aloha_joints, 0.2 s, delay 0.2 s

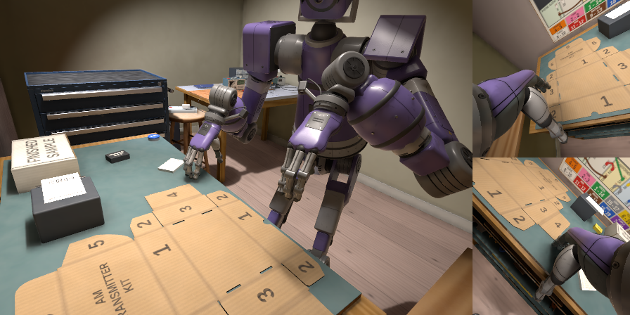R joints 19 18 -4 144 12 -103 17, 357 -194 37, -11 0 -99, 99 0 -11, 96, tips 15 -12 123, 21 106 124, 4 106 125, -13 107 122. L joints 67 38 -34 135 35 -110 53, 455 145 162, 0 0 -100, -100 0 0, 96, tips 15 12 123, 21 -106 124, 4 -106 125, -12 -107 122. Torso joints 420. Base. Camera 917 336 419, -73 -55 -41, -62 78 5
[1.162, 0.664, -0.587, 2.354, 0.613, -1.918, 0.916, 1.00, 0.015, 0.012, 0.123, 0.021, -0.106, 0.124, 0.004, -0.106, 0.125, -0.012, -0.107, 0.122, 0.335, 0.315, -0.065, 2.510, 0.209, -1.796, 0.299, 1.00, 0.015, -0.012, 0.123, 0.021, 0.106, 0.124, 0.004, 0.106, 0.125, -0.013, 0.107, 0.122, 0.420, 0.000, 0.000, 0.000]

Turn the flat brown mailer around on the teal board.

[1.159, 0.668, -0.584, 2.356, 0.615, -1.916, 0.916, 1.00, 0.015, 0.012, 0.123, 0.021, -0.106, 0.124, 0.004, -0.106, 0.125, -0.012, -0.107, 0.122, 0.335, 0.314, -0.070, 2.513, 0.205, -1.798, 0.301, 1.00, 0.015, -0.012, 0.123, 0.021, 0.106, 0.124, 0.004, 0.106, 0.125, -0.013, 0.107, 0.122, 0.420, 0.009, -0.021, 0.025]
